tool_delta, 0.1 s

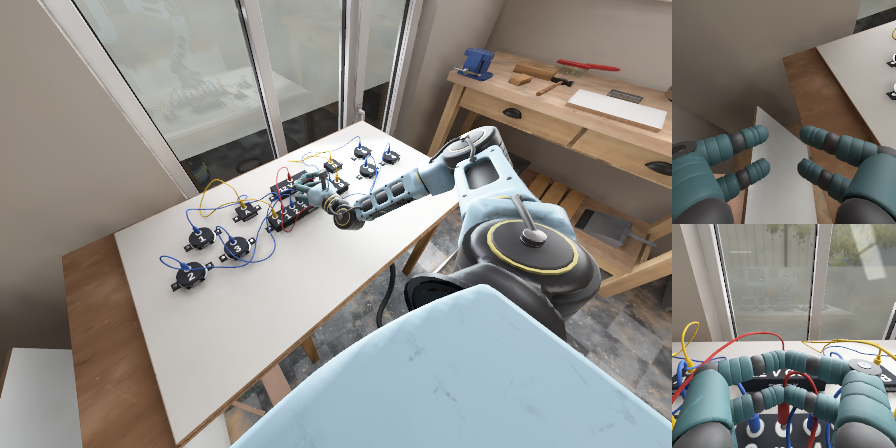R -104 472 548, -64 5 77, 77 0 64, 0, tips 19 -3 108, 19 6 108, -19 6 106, -19 -6 107. L -562 405 -15, -50 62 60, 85 23 47, 26, tips 19 21 109, 19 -21 109, -19 -21 109, -19 21 109. Base. Head -40 52. Camera 586, 0 79 61, 100 0 0

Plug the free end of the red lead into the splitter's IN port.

R493501507500500500500t500512489i500482483m500485486r500515486 L500500500500500500501t500500500i500501500m500500500r500499500
